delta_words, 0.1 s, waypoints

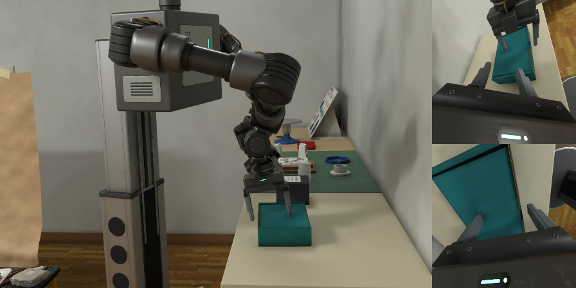R 137 475 1495, 15 99 -1, -98 15 13, 96. L 158 406 1639, 24 40 -88, -74 67 10, 54. Base. Camera 534, -1 18 98, 100 4 0

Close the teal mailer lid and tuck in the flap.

R left 1 down 2 tipleft 1 close 1 L left 1 ccw 1 B500500500
